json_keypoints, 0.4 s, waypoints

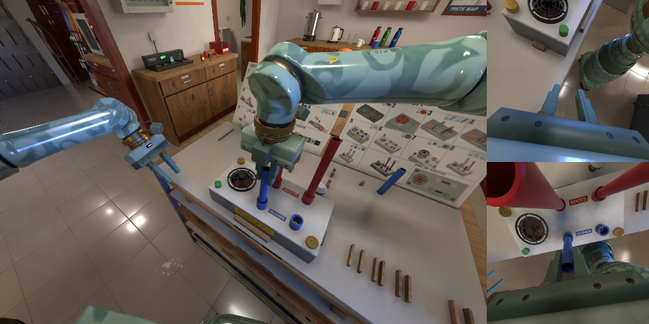R 410 6 205, 0 0 -100, -43 -90 0, 19. L 452 294 112, -12 -53 -84, -98 21 0, 32. Base. Camera 157 14 493, 71 12 -70, 17 -98 0
{"right": {"points": [410.0, 5.3, 325.3, 418.2, 23.4, 205.4, 401.3, -11.9, 205.3]}, "left": {"points": [465.5, 358.2, 212.2, 426.5, 299.8, 111.6, 476.8, 288.9, 111.5]}, "base": [0.0, 0.0, 0.000]}

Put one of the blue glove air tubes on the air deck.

{"right": {"points": [409.9, 5.3, 314.7, 414.0, 14.8, 194.7, 405.4, -3.2, 194.6]}, "left": {"points": [465.1, 358.2, 212.9, 426.7, 299.5, 112.3, 477.1, 289.0, 112.3]}, "base": [0.0, -0.1, 0.000]}
